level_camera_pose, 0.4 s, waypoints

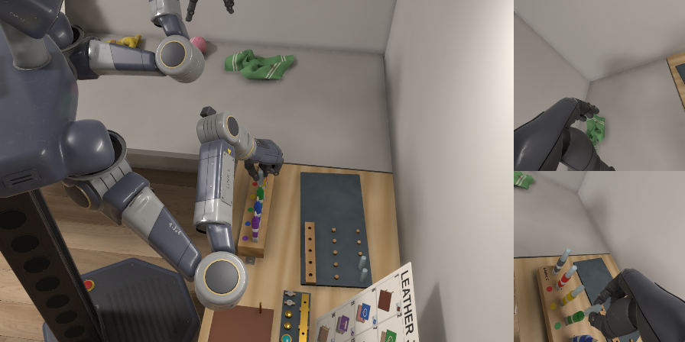R 12 861 819, 0 100 0, 84 0 54, 2, tips 16 35 124, 16 58 125, 7 45 63, -10 43 56, -22 42 51. L -125 660 1224, 0 100 0, -91 0 -40, 96, tips 15 12 123, 21 -106 124, 4 -106 125, -13 -107 122, -28 -104 102. Base. Camera 1041, 0 72 69, 100 0 0
R503715455500600500584500554002t500500500i500500500m500500500r500500500l500500500 L469665556500600500409500460096t500500500i500500500m500500500r500500500l500500500 B500500500

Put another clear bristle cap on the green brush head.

R503721455500600500584500554000t501509497i501492498
